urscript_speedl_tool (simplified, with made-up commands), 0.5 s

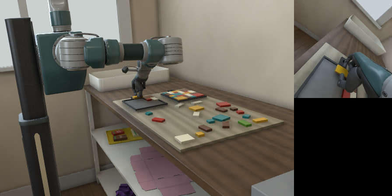R -74 365 1424, -1 100 1, -38 -1 92, 11, tips 17 29 107, 18 64 108, 6 45 63, -10 42 56, -22 42 51. Base. Camera 400, -2 25 97, 100 7 0

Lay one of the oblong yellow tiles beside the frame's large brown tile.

speedl(in_tool([-0.004, 0.006, 0.017, 0.00, 0.00, 0.00]), a=5)
rq_move(255)
set_thumb([0.000, 0.000, 0.000])
set_index([0.000, 0.000, 0.000])
set_middle([0.000, 0.000, 0.000])
set_ring([0.000, 0.000, 0.000])
set_little([0.000, 0.000, 0.000])
set_base([0.000, 0.000, 0.000])
